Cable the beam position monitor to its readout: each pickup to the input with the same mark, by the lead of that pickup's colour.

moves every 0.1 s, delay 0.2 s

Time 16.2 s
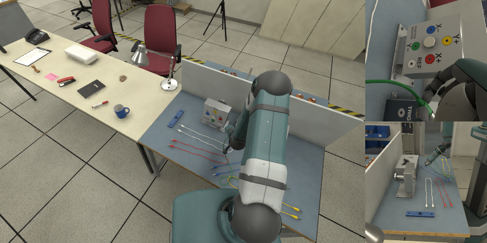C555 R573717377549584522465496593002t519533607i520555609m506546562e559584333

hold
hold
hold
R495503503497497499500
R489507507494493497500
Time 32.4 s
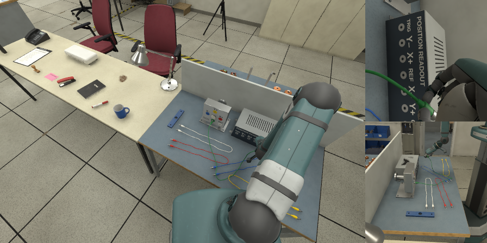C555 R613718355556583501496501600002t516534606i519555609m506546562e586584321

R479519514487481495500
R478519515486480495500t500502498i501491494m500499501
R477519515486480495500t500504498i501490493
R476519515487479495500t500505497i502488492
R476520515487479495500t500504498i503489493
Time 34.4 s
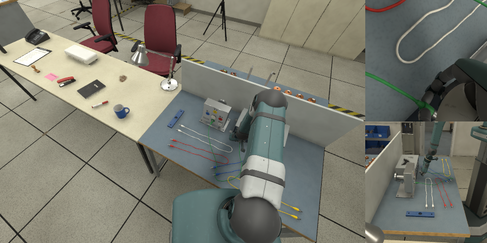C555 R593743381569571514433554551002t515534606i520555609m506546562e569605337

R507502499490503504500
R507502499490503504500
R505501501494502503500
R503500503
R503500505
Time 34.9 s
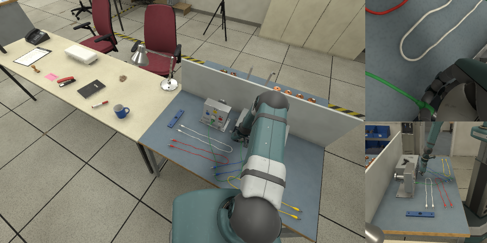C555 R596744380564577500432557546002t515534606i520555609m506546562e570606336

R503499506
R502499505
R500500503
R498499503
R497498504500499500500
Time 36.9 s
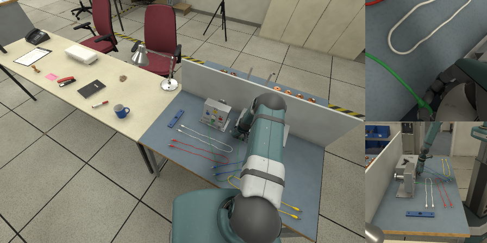C555 R597744386564577499431558544001t517534607i519556609m506545563e570608337

R501498503
hold
hold
R500498501
R499498499
R498499499
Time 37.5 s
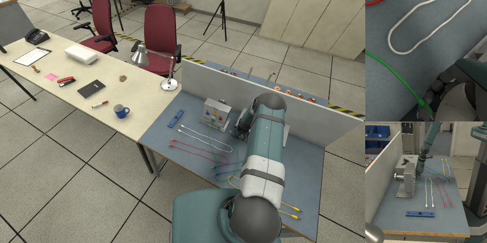C555 R597744385564577500431557545001t517534607i519556609m506545563e570608337

hold
hold
R500499499t503520487i505479484
R500499500t501507496i502492495
Rt500499500i500501500
Rt500496500i499503500
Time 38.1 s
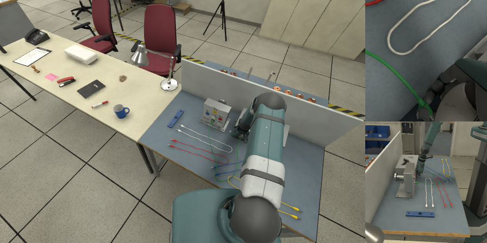C555 R596744385564577500431557545001t517534607i519556609m506545563e570608337

Rt500494501i499505500
Rt499489500i498512498m500499505
Rt500495499i499509498m500498507
Rt500499499i499505499m500499508
R499499499500499500500t500503499m500500506
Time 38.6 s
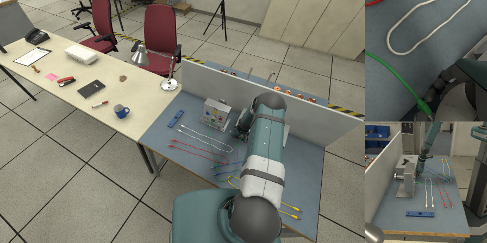C555 R596744385564577500431557545014t517525608i518565608m506544566e570608337

R493494494500498500500m500501504
R485488488500498500500
R477483480500497500500
R471481475501498501500m500500501
R462484482504507503500
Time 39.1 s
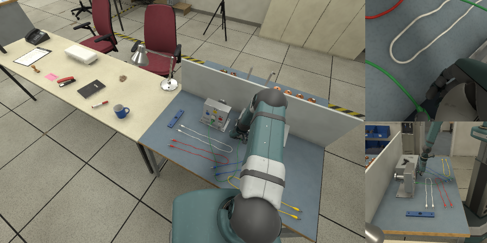C555 R592740382564577502430557543014t517527606i517567608m506544573e568604337

R453489493507516507500
R450494503509521509500
R452497511510523511500
R454500515510524513500
R454502517510524514500
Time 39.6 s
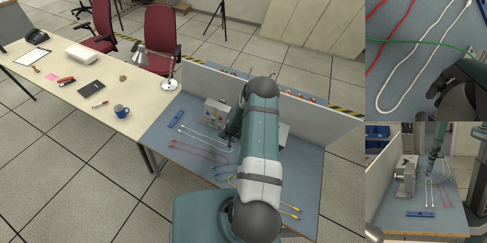C555 R569734377556583497437544564013t517527606i517567608m506544574e557592337

R454504516509524516500
R455506516509524517500
R456507516509524518500
R456508516509523519500
R455509516508523520500
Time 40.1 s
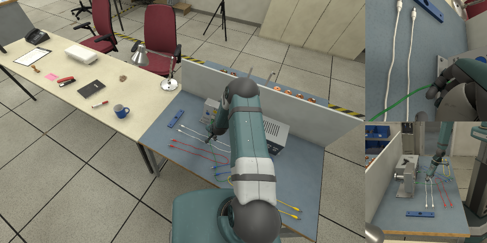C555 R544736385527596494466516593013t517527606i517567608m506544574e544595339

R456511515507523522500
R457512515507522522500
R458512514506521523500
R459513513505520524500
R461513513504518523500
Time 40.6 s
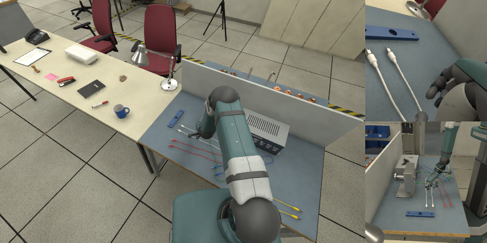C555 R519742394487599503505497600013t517527606i517567608m506544574e532605341

R465512511503516521500
R471510509503513518500
R484505505502507511500
hold
R500500500
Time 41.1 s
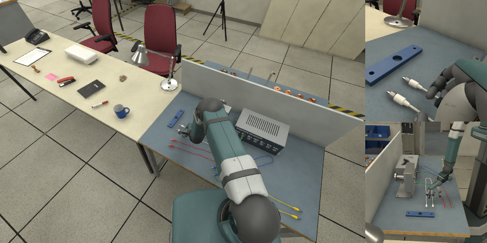C555 R500748401454587517535500594013t517527606i517567608m506544574e523618341

R500500500500500500500
R499501501
R492506507500499500500
R485511513500498500500
R483515514500497500500
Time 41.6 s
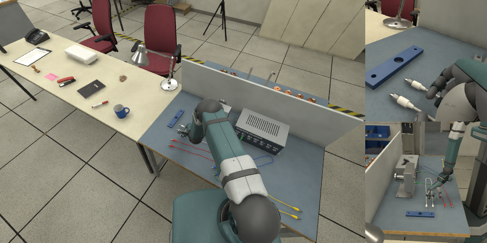C555 R499748402453586518535500594013t517527606i517567608m506544574e522619341

R486517511
R492515507500499500500
R497512503
R500507500
R500503500
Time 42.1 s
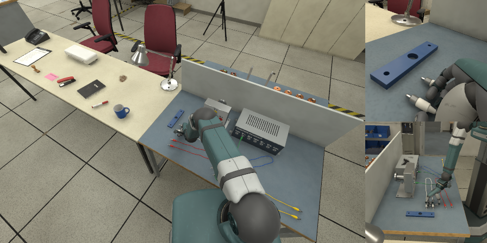C555 R492756407453587516532500595013t517527606i517567608m506544574e519630339

hold
hold
hold
Rt500505500i500495500
hold
hold
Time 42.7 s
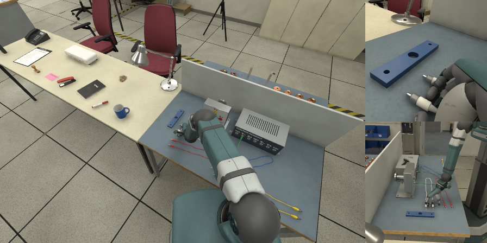C555 R492757408452586516532500595013t517527606i517566607m506544574e519632339

Ri501495500
hold
Rt499498501i500496501
Rt499496501i500496501
Ri500496501
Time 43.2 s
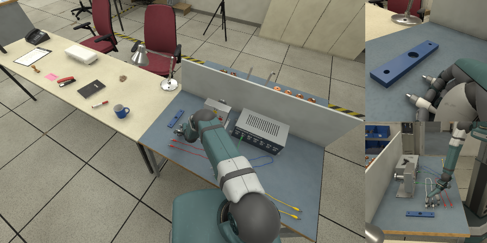C555 R492757408452586516532500595005t518532606i519559607m507544574e519632339

Ri501495500
Ri501495500
Rt500501500i500499499
Rt500505498i500497497m500500498
Rt500509497i501494495m500500497
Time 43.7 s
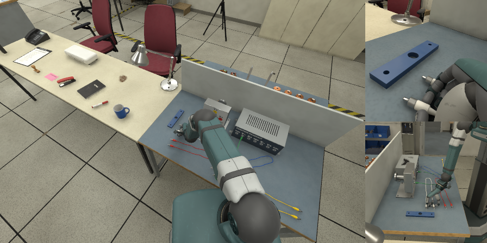C555 R492757408452586516532500595005t518529606i519554608m507544574e519632339

Rt501509497i502492496m500500497
Rt500508497i502490496m500500497
Rm500500497
Ri500489494m500500497
hold
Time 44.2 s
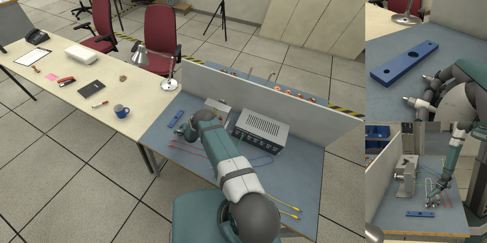C555 R492757408452586516532500595001t519533606i521556609m507544570e519632339

Rm500500497
R501497499t501512493i502484489m500500497
R502488498499501501500t502516490i503481486m500500497
R506477498498504503500t502514491i503482487m500500497
R513469497496508505500t501510494i503486491
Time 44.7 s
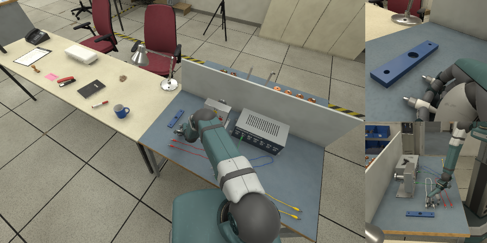C555 R492756407452586516532500595001t518534606i519555608m507544566e519631339

R520467495494513508500t500506496i502489493m500501498
R525469494492518511500t500508495i502487492
R528473492491520513500t501510494i503485490
R529477492491521513500t501512493i501483488
R529481492491522513500t501514492i502482487
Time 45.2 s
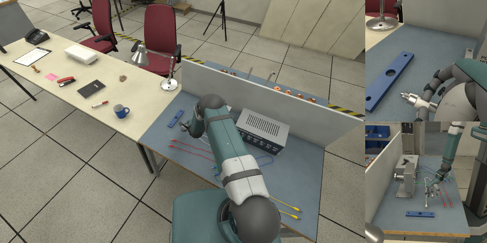C555 R501740405444580520552516584001t518534606i521556609m507545563e523613341

R530485492491522512500t501516491i504481486
R530489491491522512500
R529492491492522512500t502514491i504482487
R529495491493522511500t501512493i503484489
R529498492493522511500t501508495i503487491m500501499
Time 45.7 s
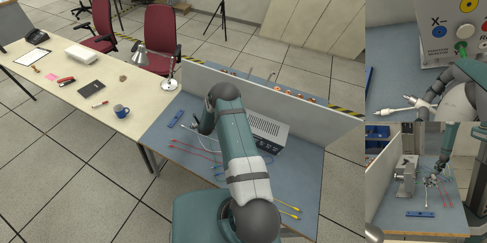C555 R517730401437570533574542552001t518534606i519555608m507545562e531600340

R529502492493523511500t500505497i502490494
R529505491493523511500
R528508491493523510500t500507496i502488492m500500501
R528511492493524510500t500505497i501489493
R529512494494524509500t500507496i501488492
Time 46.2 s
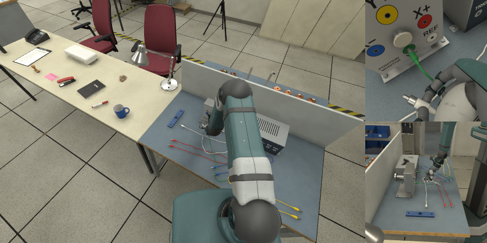C555 R532731397441563551577563512002t518534606i520555609m507546562e539596340

R530513495495523509500t501509494i501486490
R530514499495522508500t501511493i502484489
R528513505495520507500t501513492i504483488
R525511509496516505500t501515491i504482486
R520508513498510503500t502516490i505481485
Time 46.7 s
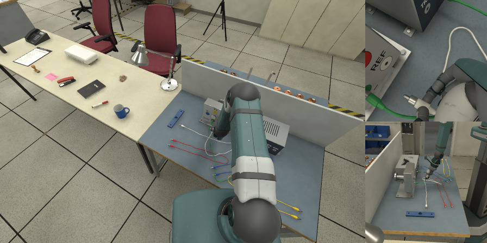C555 R548738395457560567562574473001t518534606i519555608m507546563e547600341

R514505511499505501500t501514492i504482487
Rt501512493i504484489
R502500501t501508495i503487491m500500499
Rt500505497i502490494
hold
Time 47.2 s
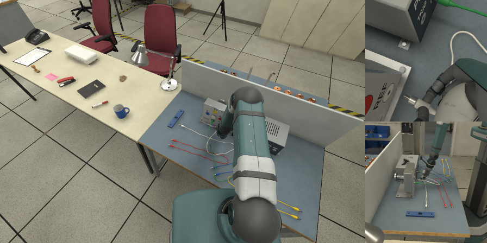C555 R555741400464561571555575463001t519534606i519555608m507546563e551605341

R501499503i502490493
R502497508
R502496510
R502498507
R503500505
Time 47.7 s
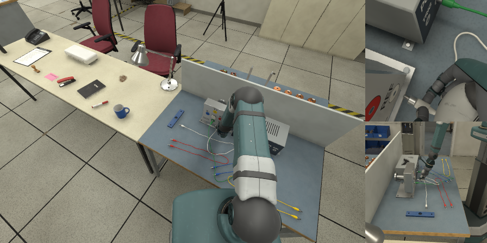C555 R556740402464561571555575463002t519534606i519555608m507546562e551605341

R503500505500501500500
R503500505
R503500504
R503500502
R503500502t500507496i502488492m500500501
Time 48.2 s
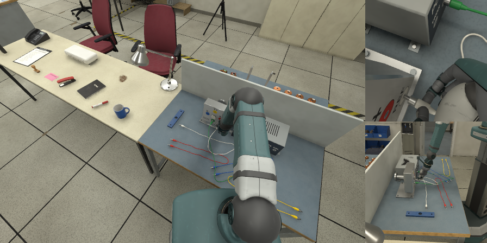C555 R557740405465561571555575463002t518534606i519555608m507546562e552606341

R503501502t501509495i503486491
R502501503500501500500t502511494i503484489
R502500503t502513492i502482487
Rt503515491i504481486
Rt504516490i505481485
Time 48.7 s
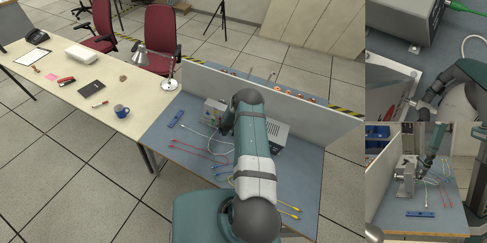C555 R558740406465561571554575462002t516534606i519555608m507546563e553607341

hold
hold
R502499507t505521486i506476480
R504499510t505522485i506475479
R505498512t505523484
R505497512501501500500t506523484
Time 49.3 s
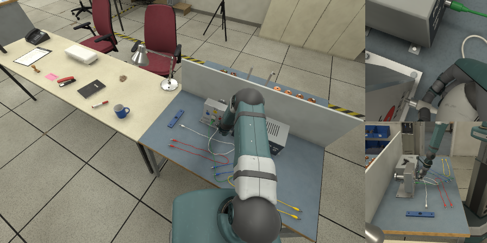C555 R559740406465561571554575462001t516534606i519555608m507546563e553607342

R504497512
R502498508
R502498506
R501498504
hold
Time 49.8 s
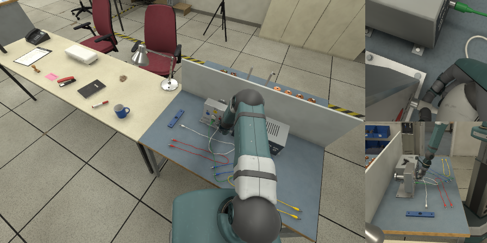C555 R560740408466561571554575461001t515535606i519555608m507546563e554608342

hold
R500499502
R499499499
hold
hold
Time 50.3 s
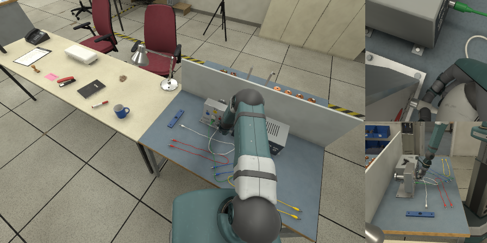C555 R559740407466561572554575462001t515535606i519555609m507546563e553608341

R500500500t504519488i504480485
R501500500t501507496i501492496
Rt500499500i500501500
Rt500497500i500503500
Rt500494501i500505500
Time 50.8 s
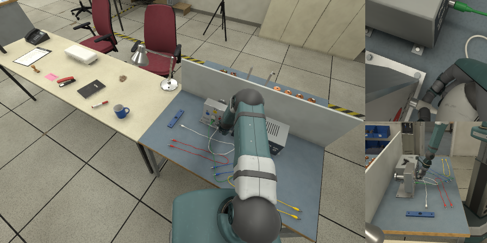C555 R559740407466561572554575462001t516534607i518555609m507546563e553608341

Rt501489501i499512499m500499505
Ri499510499m500499506
Rt501499499i499505499m500500506
R500499498m500500506
R499495490m500499505
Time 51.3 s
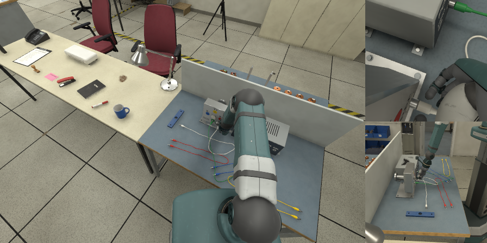C555 R559740407466561572554575462018t516523608i518567608m507544567e553608341

R498490480m500499504
R494485470500499500500
R488484463500497499500
R477488465502488497500
R467494470504479493500
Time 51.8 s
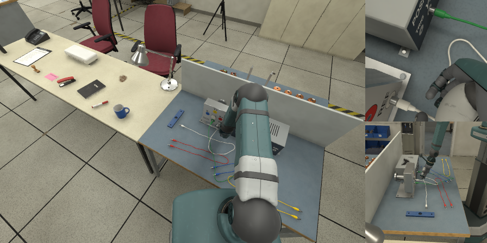C555 R557735397465561571555575463013t517527607i517567608m507544574e553601340

R463499478505474491500
R462503486506472490500
R463505491507471489500
R463506493507471489500
R463507493507472489500
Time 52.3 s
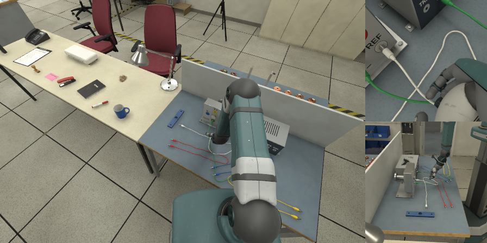C555 R539734384446562558574567497013t517527607i517567608m507544574e545596340

R464508493508472488500
R464508494508472488500
R463508494508473488500
R463508494509473488500
R463509493509473487500
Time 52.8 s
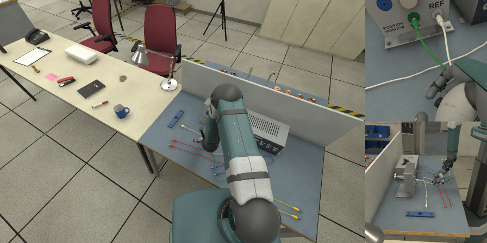C555 R520738379436569534575546547013t517527607i517567608m507544574e533602341

R463510492509473487500
R462510492510474487500
R463510493511474488500
R464509493510476488500
R468508493509479489500
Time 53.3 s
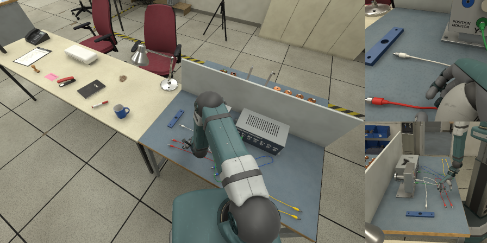C555 R500744375442580516549518585013t517527607i517567608m507544574e520610340

R474507494508483491500
R485504496505490495500
hold
R499500499
R499500499500500500500
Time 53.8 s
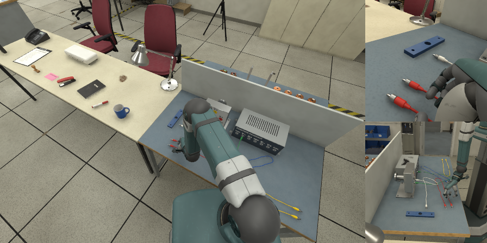C555 R488748372451587511522500597013t517527607i517567608m507544574e511616337

R498501501
R493504504500499500500
R487507508500498500500
R483510509500497500500
R483512509
